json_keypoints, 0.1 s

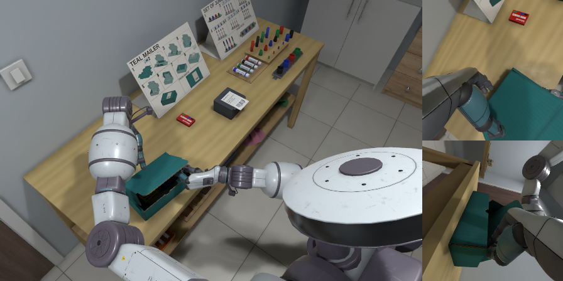R 667 -89 880, 97 1 -25, 6 95 29, 0, tips 22 39 152, 26 56 152, 4 60 154. L 778 2 918, -63 27 -73, -67 29 68, 98, tips 21 1 154, 30 -117 155, 6 -117 155. Base. Camera 141 341 1920, 40 -47 -79, -74 -67 2
{"right": {"points": [551.0, -89.8, 909.6, 666.7, -98.1, 877.2, 668.0, -79.0, 883.0], "thumb": [21.8, 38.7, 152.3], "index": [26.4, 55.7, 152.3], "middle": [4.2, 59.7, 153.8]}, "left": {"points": [853.1, -29.9, 1006.1, 738.4, 19.2, 958.2, 817.7, -14.7, 878.2], "thumb": [20.9, 1.0, 153.6], "index": [30.0, -117.0, 155.1], "middle": [5.8, -117.0, 154.8]}, "base": [0.0, 0.0, 0.000]}

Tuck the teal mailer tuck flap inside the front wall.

{"right": {"points": [551.1, -90.1, 909.5, 666.8, -98.3, 877.3, 668.1, -79.3, 883.2], "thumb": [28.6, 58.4, 146.7], "index": [28.4, 45.8, 147.8], "middle": [7.2, 50.9, 148.6]}, "left": {"points": [852.2, -27.9, 994.2, 736.3, 21.6, 948.6, 815.8, -12.4, 866.2], "thumb": [21.4, 2.6, 153.7], "index": [30.0, -118.6, 155.1], "middle": [5.8, -117.2, 154.8]}, "base": [0.0, -0.1, 0.000]}
